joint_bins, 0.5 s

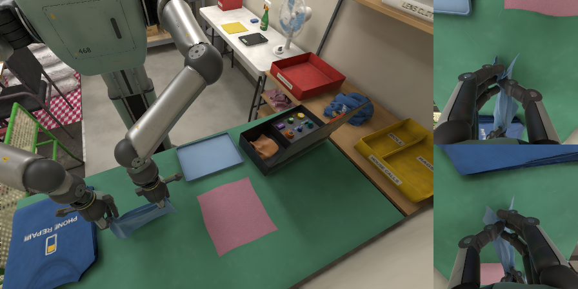R joints 86 29 -109 89 -69 -4 -30, 540 -158 122, 0 0 -100, -100 -2 0, 1, tips 0 -13 143, 23 -6 144, 0 6 146, -23 -5 144. L joints 87 8 -112 77 -68 2 -20, 547 26 118, 0 1 -100, 100 1 0, 0, tips 0 -4 141, 23 -11 145, 0 -21 147, -23 -16 145. Torso joints 835. Base. Camera 863 121 820, -55 21 -81, 36 93 0

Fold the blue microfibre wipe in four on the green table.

131 131 131 135 124 129 134 0 128 128 128 128 128 128 128 128 128 128 128 128 132 130 131 133 125 129 129 0 128 126 128 128 128 128 128 128 128 128 128 128 128 128 128 128
